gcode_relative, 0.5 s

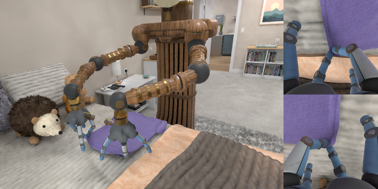R 869 -124 53, -1 1 -100, 80 -60 -1, 0, tips 0 -25 178, 116 0 177, 0 -6 176, -115 0 177. L 851 189 53, -1 0 -100, -73 -68 0, 0, tips 0 19 178, 116 0 177, 0 -1 178, -116 0 177. Base. Camera 1304 660 618, -74 -56 -37, -59 81 -7

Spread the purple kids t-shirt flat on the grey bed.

T1 G91 G1 X18.7 Y1.7 Z-26.7
T2 G91 G1 X18.8 Y0.9 Z-27.0 A-0.2 B0.2 C0.0 S0.0
